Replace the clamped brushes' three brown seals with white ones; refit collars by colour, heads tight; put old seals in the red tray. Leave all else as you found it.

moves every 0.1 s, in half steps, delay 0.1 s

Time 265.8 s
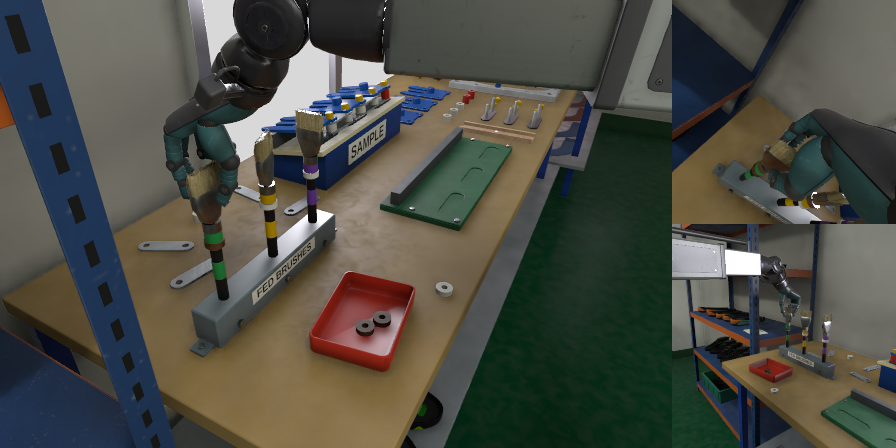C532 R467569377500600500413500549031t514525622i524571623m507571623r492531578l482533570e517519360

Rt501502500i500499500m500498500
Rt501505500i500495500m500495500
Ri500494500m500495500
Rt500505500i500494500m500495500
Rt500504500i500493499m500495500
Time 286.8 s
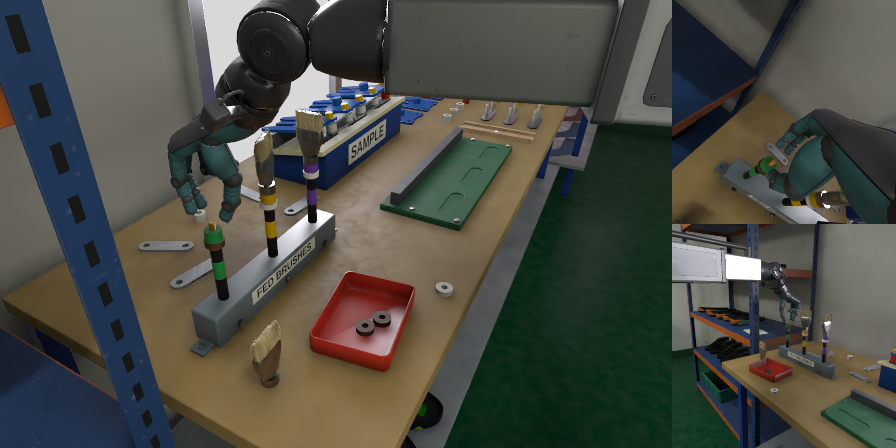C532 R467574377500600500413500549032t515524622i524571623m506571623r492531578l482532570e517524360

hold
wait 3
R499510503
R499522503
R499528503
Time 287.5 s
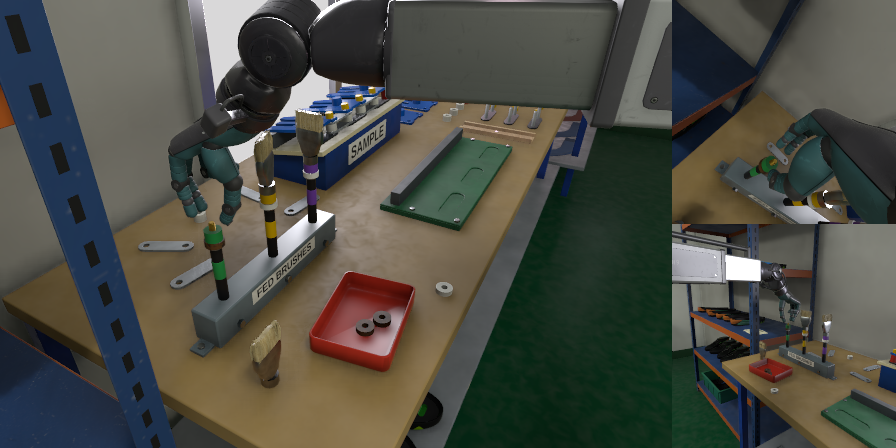C532 R467576377500600500413500549032t515524622i524571623m506571623r492531578l482532570e517526360

R501526502
R501522502
R501518502
R499514503
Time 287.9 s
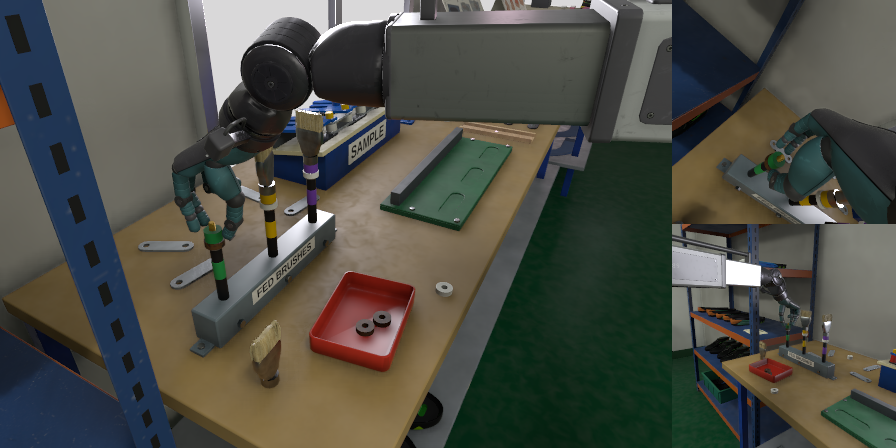C532 R467581377500600500413500549032t515524622i524571623m506571623r492531578l482532570e517529360

R499510503
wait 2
R501500502
hold
Rt500502500i500498500m500498500
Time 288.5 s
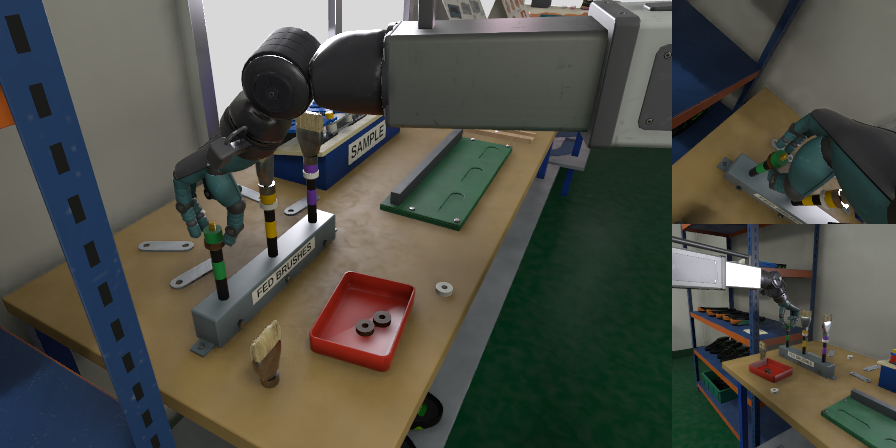C532 R467583377500600500413500549032t515524622i524571623m506571623r492531578l482532570e517531360

Rt500505500i500495500m500495500
Rm500495500
Rt500505500i500495500m500495500
Rt500504500i500495500m500496500
Rt500502500i500499500m500499500
